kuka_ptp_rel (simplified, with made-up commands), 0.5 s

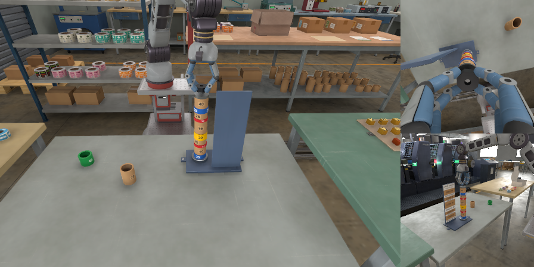R joints -20 32 71 -1 77 122, 900 219 1065, 0 -1 -100, -20 -98 1, 24, tips 19 -19 146, 18 20 146, -18 20 146, -18 -19 146. Torso joints 349. Base. Camera 1618 167 1368, -82 6 -57, 5 100 2

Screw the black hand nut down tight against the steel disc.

PTP_REL {A1 0.15, A2 -0.02, A3 0.10, A4 0.30, A5 -0.15, A6 42.26}
GRIP(40.6)
SET_thumb({thumb_x 0.2, thumb_y -10.0, thumb_z 0.3})
SET_index({index_x 0.0, index_y 12.2, index_z 0.6})
SET_middle({middle_x 0.0, middle_y 11.9, middle_z -0.1})
SET_ring({ring_x 0.0, ring_y -12.2, ring_z 0.3})
